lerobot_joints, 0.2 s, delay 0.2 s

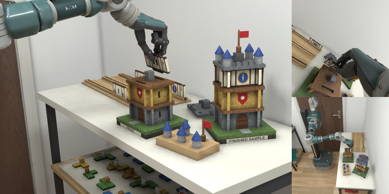R joints 89 84 -82 92 82 -49 11, 578 -469 203, 21 0 -98, 98 -1 21, 3, tips 15 37 124, 24 55 125, 5 54 125, -10 43 56, -22 42 51. Torso joints 614. Base. Camera -111 -1461 438, 53 80 -28, 83 -56 -4
{"j1.pos": 89.0, "j2.pos": 83.9, "j3.pos": -82.0, "j4.pos": 91.6, "j5.pos": 81.6, "j6.pos": -48.7, "j7.pos": 11.3, "grip.pos": 3, "thumb_x.pos": 15.0, "thumb_y.pos": 36.6, "thumb_z.pos": 124.2, "index_x.pos": 23.7, "index_y.pos": 54.8, "index_z.pos": 125.1, "middle_x.pos": 5.5, "middle_y.pos": 54.2, "middle_z.pos": 124.8, "ring_x.pos": -10.0, "ring_y.pos": 43.2, "ring_z.pos": 55.6, "little_x.pos": -21.9, "little_y.pos": 41.7, "little_z.pos": 51.2, "t1.pos": 613.6, "forward.pos": 0.0, "left.pos": 0.0, "turn_left.pos": 0.0}

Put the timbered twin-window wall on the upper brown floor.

{"j1.pos": 87.5, "j2.pos": 84.9, "j3.pos": -82.7, "j4.pos": 91.3, "j5.pos": 82.5, "j6.pos": -46.4, "j7.pos": 9.9, "grip.pos": 0, "thumb_x.pos": 16.0, "thumb_y.pos": 45.7, "thumb_z.pos": 121.3, "index_x.pos": 22.7, "index_y.pos": 50.3, "index_z.pos": 123.3, "middle_x.pos": 5.3, "middle_y.pos": 49.0, "middle_z.pos": 122.2, "ring_x.pos": -10.4, "ring_y.pos": 42.6, "ring_z.pos": 55.7, "little_x.pos": -21.5, "little_y.pos": 41.7, "little_z.pos": 51.1, "t1.pos": 618.7, "forward.pos": 0.0, "left.pos": 0.0, "turn_left.pos": 0.0}
